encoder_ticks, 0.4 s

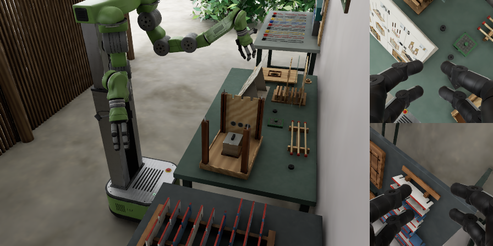R joints 62 -12 74 68 140 118 -40, 325 -667 354, 27 -51 -82, -38 72 -57, 46, tips 18 -31 147, 18 31 147, -18 31 147, -18 -31 147. L joints 2 26 61 40 108 145 -114, 646 269 398, 25 24 -94, 68 -74 0, 20, tips 18 18 147, 18 -18 147, -18 -18 147, -18 18 147. Torso joints 732. Base. Camera 908 -1524 1085, -30 79 -54, 94 33 -4
2753,1912,2895,2824,3643,3389,1596,46,18,-31,147,18,31,147,-18,31,147,-18,-31,147,2067,2342,2747,2503,3278,3697,752,20,18,18,147,18,-18,147,-18,-18,147,-18,18,147,732,0,0,2048

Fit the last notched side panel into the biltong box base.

2752,1912,2895,2823,3642,3389,1596,46,18,-31,147,18,31,147,-18,31,147,-18,-31,147,2067,2347,2746,2497,3276,3699,751,21,18,18,147,18,-18,147,-18,-18,147,-18,18,147,732,70,10,2048
